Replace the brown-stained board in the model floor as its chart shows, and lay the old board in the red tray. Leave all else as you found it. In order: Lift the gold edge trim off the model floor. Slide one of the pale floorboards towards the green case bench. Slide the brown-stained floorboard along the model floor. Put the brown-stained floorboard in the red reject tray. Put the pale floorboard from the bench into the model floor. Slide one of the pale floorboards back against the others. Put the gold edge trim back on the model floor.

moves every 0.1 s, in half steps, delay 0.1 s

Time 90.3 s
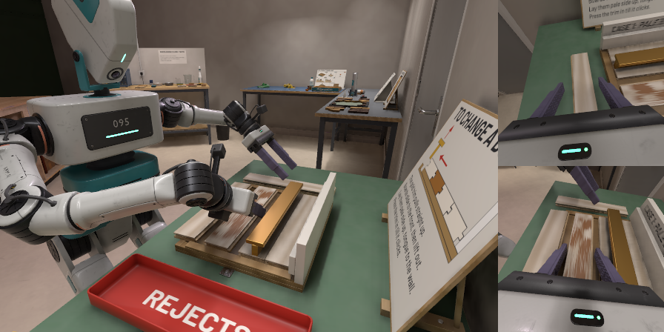C521 R500590402533561572591500458069e404564354 L534585452567567469459500409086e489561545

R500500500500500500460
R500500500500500500460
R500500500500500500460
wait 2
R500500500500500500490
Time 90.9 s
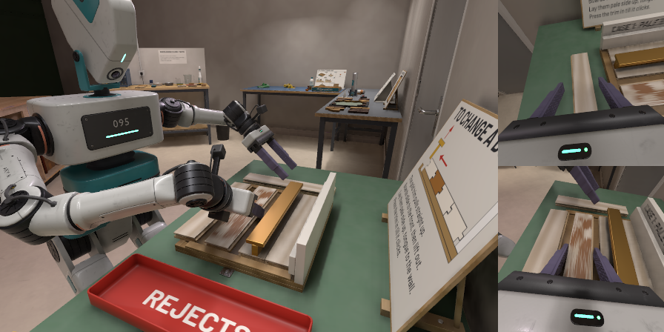C521 R500590401533561572591500458062e404564354 L534585452567567469459500409086e489561545

R500500500500500500490
R500500500500500500490
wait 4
R500486500
R500472500
R500464500
R498466500500502500500
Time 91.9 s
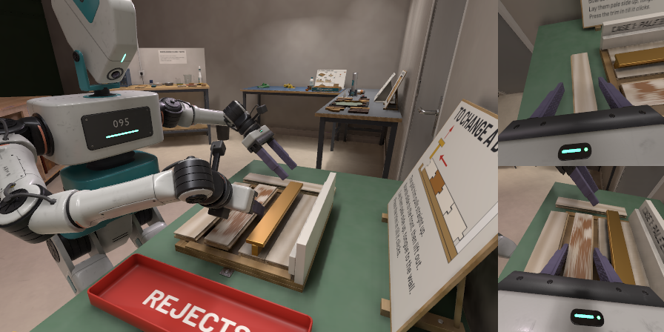C521 R500586401533561572591500458062e405562354 L534585452567567469459500409086e489561545

R494466494500508500500
R489462487500516500500
R482452477500526500500
R476444470502532500500
